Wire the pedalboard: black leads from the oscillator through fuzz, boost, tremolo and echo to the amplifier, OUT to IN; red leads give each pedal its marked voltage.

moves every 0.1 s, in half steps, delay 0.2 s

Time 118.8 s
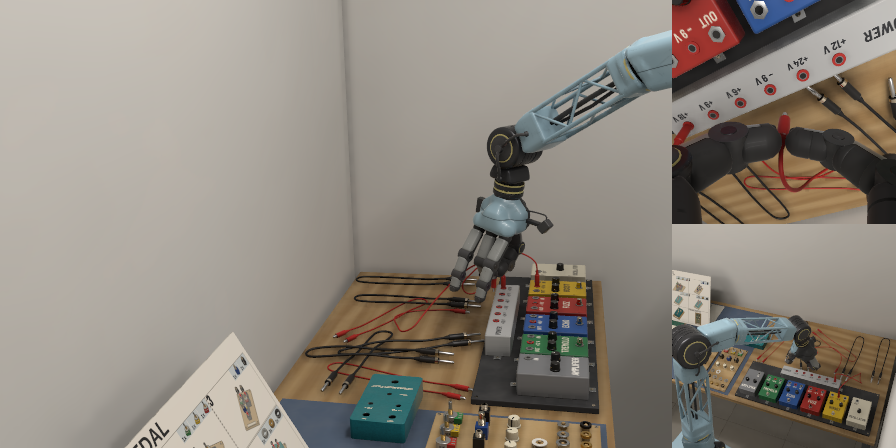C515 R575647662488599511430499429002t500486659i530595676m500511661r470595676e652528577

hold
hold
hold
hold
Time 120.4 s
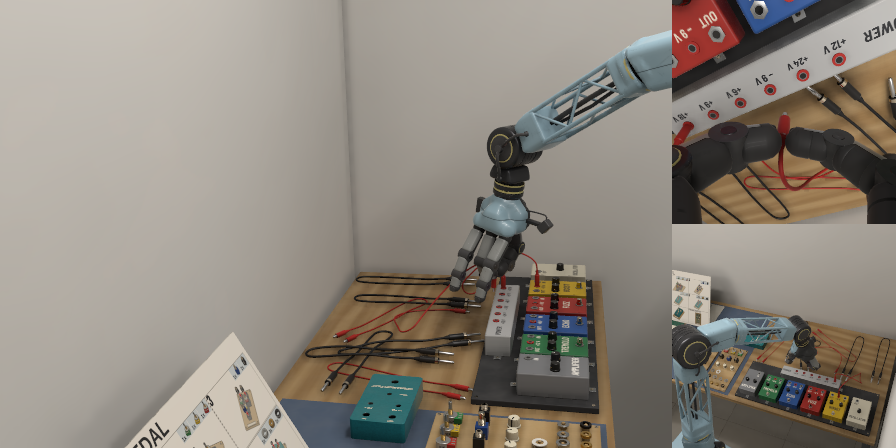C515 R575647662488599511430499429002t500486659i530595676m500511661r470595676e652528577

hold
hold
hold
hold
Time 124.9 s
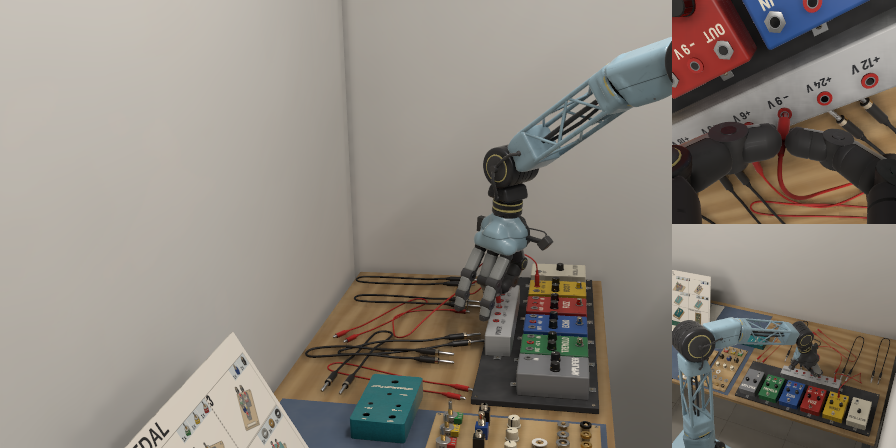C515 R578658664494599511429503429002t500486659i530595676m500511661r470595676e643532577

R500484500
R503486503
R508494508
R511498511
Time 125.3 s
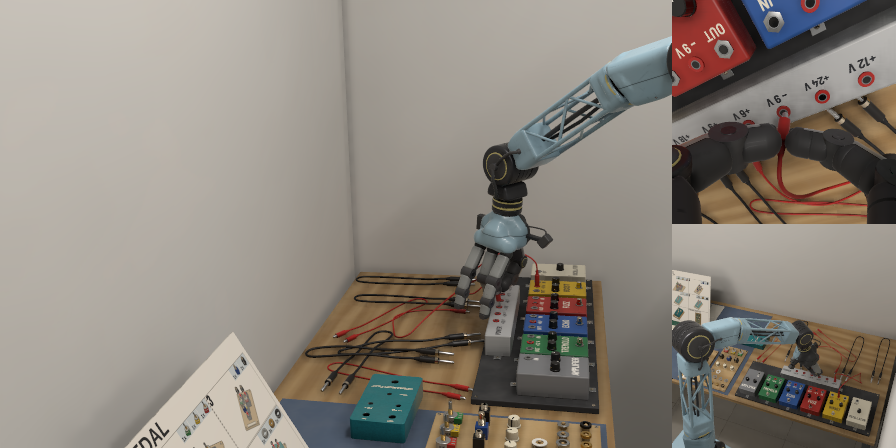C515 R577656664494599511429503429002t500486659i530595676m500511661r470595676e643531577

R510496509499502503500
R507496506
R503498501500500500500
hold
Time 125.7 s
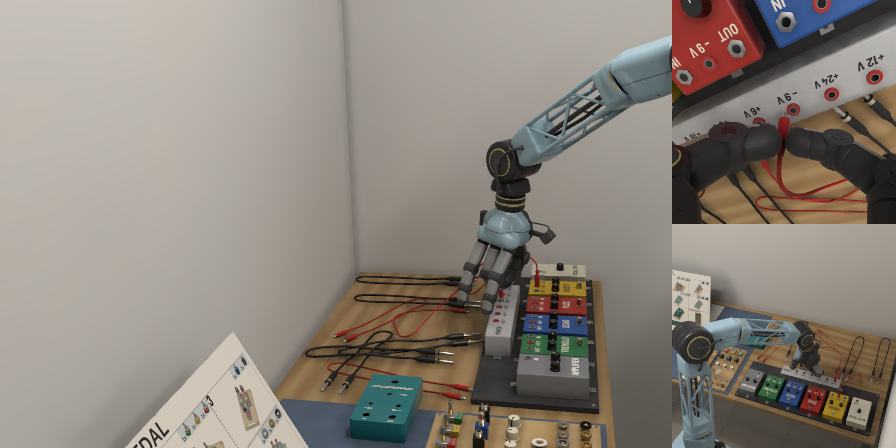C515 R579655665493599510429502430002t500486659i530595676m500511661r470595676e645531577

hold
R500502500503500501500
R499502498
hold
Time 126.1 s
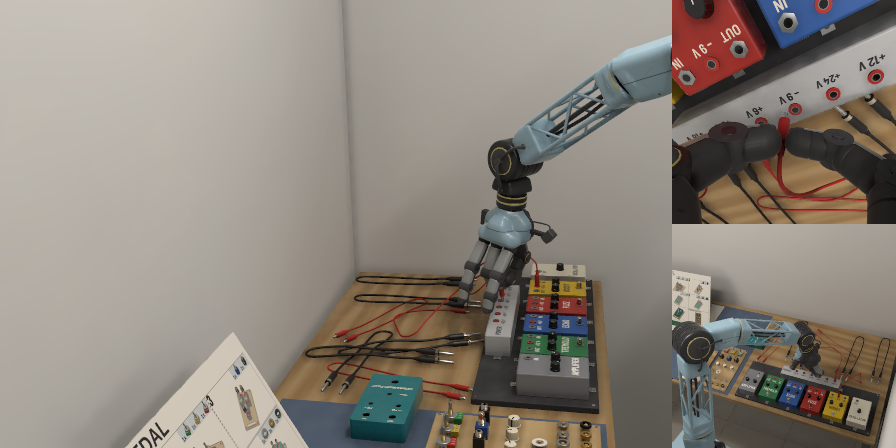C515 R580655666493599510429502430002t500486659i530595676m500511661r470595676e645531577

R499500498501500502500
hold
hold
hold
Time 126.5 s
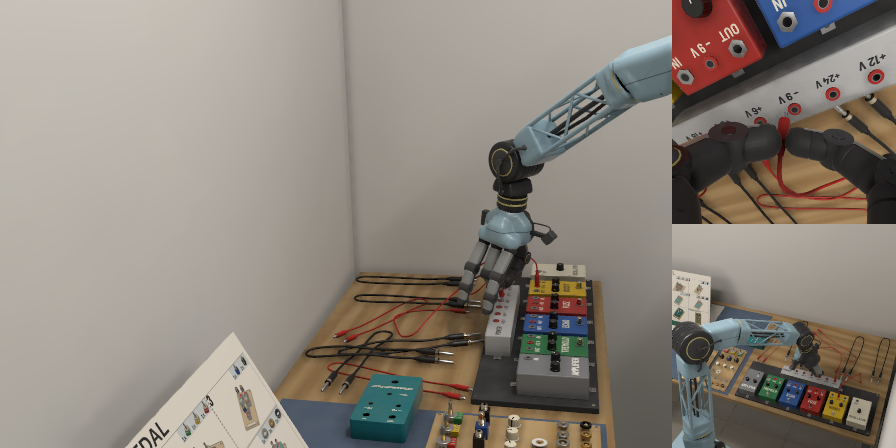C515 R579655665492599512429503430002t500486659i530595676m500511661r470595676e646530577

R503498501500482500500
R503498501500464500500e508496508
R503496501500456500500e503498501
R500498500501452502500e501500497
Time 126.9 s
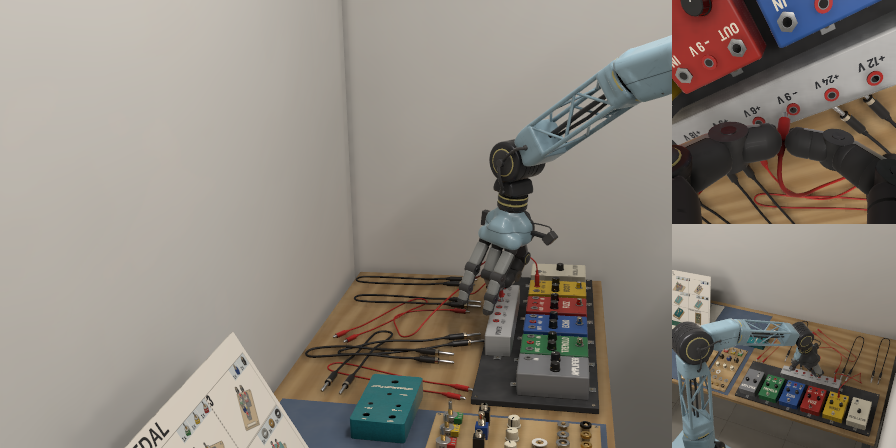C515 R579655665491599512433503426002t500486659i530595676m500511661r470595676e646530577

R503500503505450507500e512496502
R504502505506452510500e519492505
R505504507506460510500
R504504505506470508500
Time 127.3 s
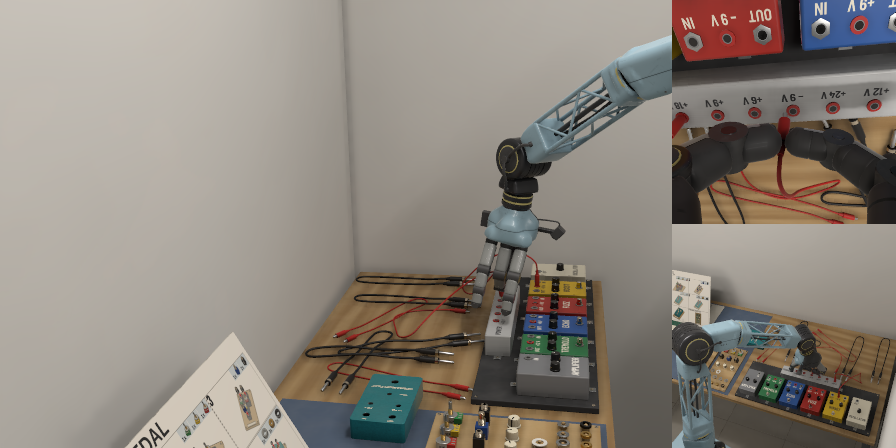C515 R580655665486599509463503407002t500486659i530595676m500511661r470595676e648529578

R503500503503482507500
hold
R500502500500500500500
hold
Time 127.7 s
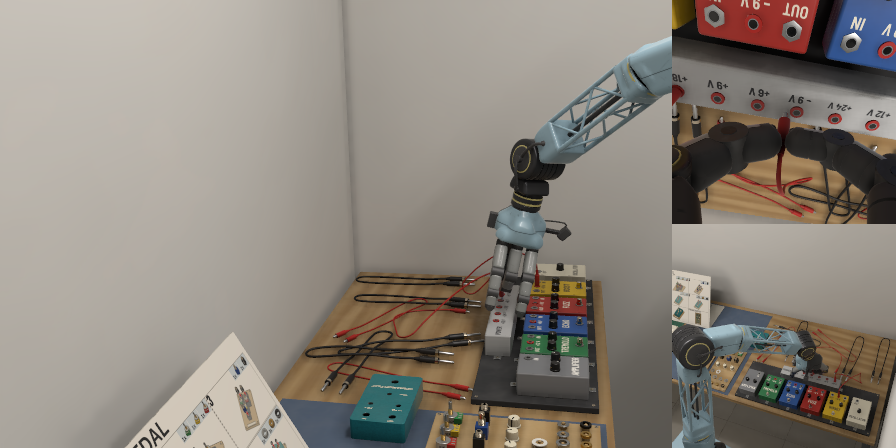C515 R580655666477597508485505401002t500486659i530595676m500511661r470595676e652528580

hold
R500500494
R498504490
R497504488
